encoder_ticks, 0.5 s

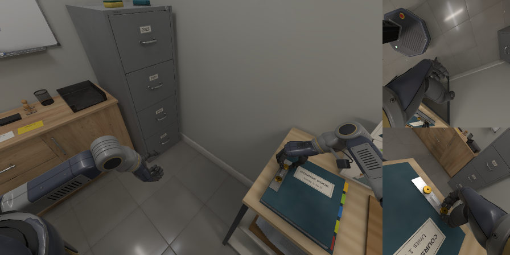R joints 48 68 -67 52 95 -86 -80, 561 -307 47, 0 -1 -100, 21 98 -1, 16, tips 14 31 124, 23 62 125, 6 62 125, -10 41 57, -22 41 52. L joints 78 66 -92 124 61 -75 -154, 446 217 102, 83 -34 -43, 43 -9 90, 47, tips 15 -16 124, 21 -78 125, 4 -78 125, -13 -78 122, -28 -80 109. Torso joints 527. Base. Camera 116 16 596, 73 14 -66, 19 -98 0
2597,2827,1280,2638,3131,1067,1139,16,14,31,124,23,62,125,6,62,125,-10,41,57,-22,41,52,2930,2801,1005,3461,2743,1192,292,47,15,-16,124,21,-78,125,4,-78,125,-13,-78,122,-28,-80,109,527,0,0,2048

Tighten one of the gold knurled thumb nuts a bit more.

2767,2733,1196,2995,2784,1329,1915,0,19,59,112,22,47,120,5,47,119,-11,43,55,-22,42,51,2928,2801,1004,3458,2742,1193,293,47,15,-16,124,21,-78,125,4,-77,126,-13,-78,122,-28,-81,109,527,0,0,2048
